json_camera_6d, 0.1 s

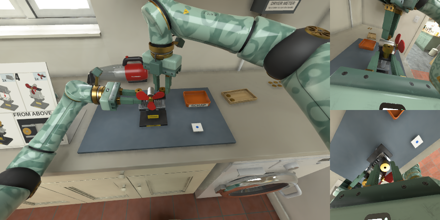R -9 -77 445, 0 69 72, 88 34 -33, 31. L -99 -48 466, 99 5 15, 7 71 -70, 32. Base. Head -5 46. Camera 1356, 0 -70 -72
{"right": {"position": [-0.009, -0.077, 0.445], "rotation": [0.472, -0.636, 0.611, 0.882, 0.339, -0.328], "gripper": 0.031}, "left": {"position": [-0.099, -0.048, 0.466], "rotation": [0.137, -0.701, -0.700, 0.071, 0.712, -0.699], "gripper": 0.032}, "base": [0.000, 0.000, 0.000], "head": [-0.080, 0.802]}

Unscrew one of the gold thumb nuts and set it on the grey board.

{"right": {"position": [-0.009, -0.077, 0.444], "rotation": [0.854, -0.376, 0.360, 0.520, 0.612, -0.595], "gripper": 0.031}, "left": {"position": [-0.099, -0.048, 0.466], "rotation": [0.138, -0.701, -0.700, 0.073, 0.712, -0.699], "gripper": 0.000}, "base": [0.000, 0.000, 0.000], "head": [-0.080, 0.801]}
